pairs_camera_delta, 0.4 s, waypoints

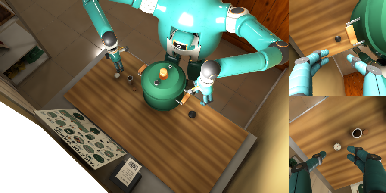R -157 -179 1304, 6 42 90, 43 81 -41, 53, tips 0 -38 146, 12 32 147, -12 32 147. L 265 -2 1065, 7 42 90, -41 -81 41, 45, tips 0 32 146, 12 -30 147, -12 -30 146. Base. Camera 2087, -6 -42 -90

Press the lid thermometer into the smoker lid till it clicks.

R: position x=-13 y=+29 z=+55 rotation rx=+0.0 ry=+2.4 rz=+4.6 grip=-6 thumb thumb_x=+0 thumb_y=+5 thumb_z=-1 index index_x=+0 index_y=-2 index_z=+0 middle middle_x=+0 middle_y=-2 middle_z=+0 | L: position x=+4 y=+5 z=+6 grip=+1 thumb thumb_x=+0 thumb_y=+0 thumb_z=+0 index index_x=+0 index_y=+0 index_z=+0 middle middle_x=+0 middle_y=+0 middle_z=+0 | base forward=+0 left=+0 turn_left=+0.0
